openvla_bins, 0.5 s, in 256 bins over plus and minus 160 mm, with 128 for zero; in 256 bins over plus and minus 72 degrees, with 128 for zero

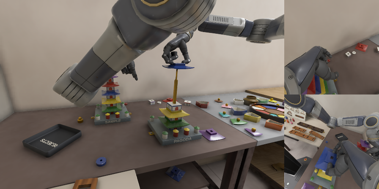R 138 -113 528, 11 99 -13, -96 7 -27, 23, tips 17 20 107, 17 72 108, 6 45 63, -10 43 56, -22 42 51. L -40 -98 743, 35 86 36, 23 29 -93, 38, tips 15 -10 124, 15 -83 125, 6 -43 74, -10 -40 66, -22 -39 59. Camera 334, 1 -96 -29

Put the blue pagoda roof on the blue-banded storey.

128 167 140 128 128 128 21 128 128 128 128 128 128 128 128 128 128 128 128 128 128 128 128 128 128 128 128 128 101 128 128 128 128 128 128 128 128 128 128 128 128 128 128 128
